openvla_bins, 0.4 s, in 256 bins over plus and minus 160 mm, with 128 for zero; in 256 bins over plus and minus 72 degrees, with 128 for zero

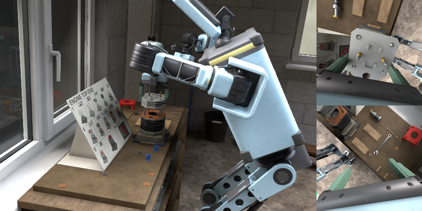R 109 -165 1901, -31 95 4, -70 -26 67, 110. L -21 -27 1600, -6 95 30, 98 11 -16, 104. Base. Camera 665, 7 -95 -29

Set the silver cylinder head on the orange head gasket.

128 128 128 128 128 128 255 127 153 136 128 128 128 217 128 128 128
